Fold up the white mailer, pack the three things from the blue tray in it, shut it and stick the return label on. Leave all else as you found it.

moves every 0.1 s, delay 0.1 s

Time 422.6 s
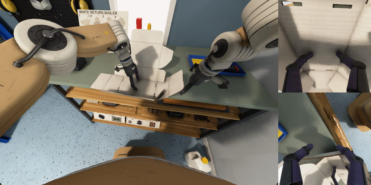C552 R556581325500594535432525431065t500459646i500541647e600493282 L498605350531595495515500599064t500541646i500460646e451528302 E500552

R487489508501492517500
R489493509501492517500
R490495510500491517500 Li500496502
R490496510500490516500i500497500
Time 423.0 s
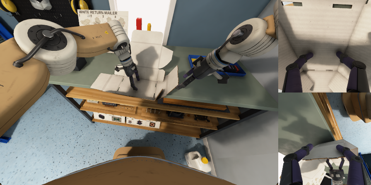C552 R550577328472590533438509422064t500459646i500540647e614501278 L498605350531595495515500599064t500541646i500460646e451528302 E500552

R491498511501490516500
R491502513502491516500i500499500
R493508515502490515500
R494514517502489515500
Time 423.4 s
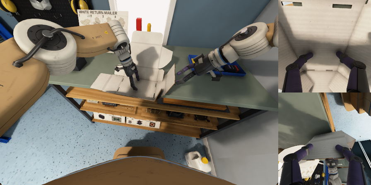C552 R546578334447580528450497413062t500459646i500538647e623511277 L498605350531595495515500599064t500540646i500460646e451528302 E500552

R494518520503490515500i500501500
R494519522503491514500
R494519522502492511500i500502500e491521516
R495518521502494508500e487516517
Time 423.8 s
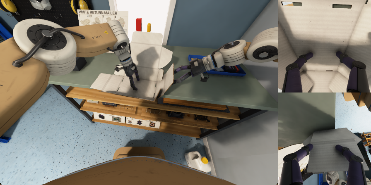C552 R543586343427566520466490407063t500459646i500539646e624523280 L498605350531595495515500599064t500540646i500460646e450528302 E500552

R496510512501497504500e494512510 Li500497503
R498503503i500501500e499505503
hold
Lt500500501
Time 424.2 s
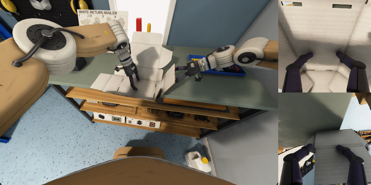C552 R543589347423561517471490405065t500459646i500541646e621528285 L498605350531595495515501599064t500541646i500460646e450528302 E500552

hold
Rt500490501i500509501
Rt500468498i500530499
Rt500452488i500546492
Rt500454482i500554482
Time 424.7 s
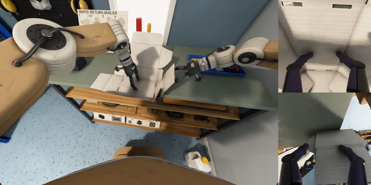C552 R543589348423561517471490405100t500439647i500556648e621528285 L498605350531595495515501599064t500540646i500460647e451528302 E500552

Rt500469482
Ri500521487 Li500496502
Ri500510492 Lt500500499
Rt500496495i500506494
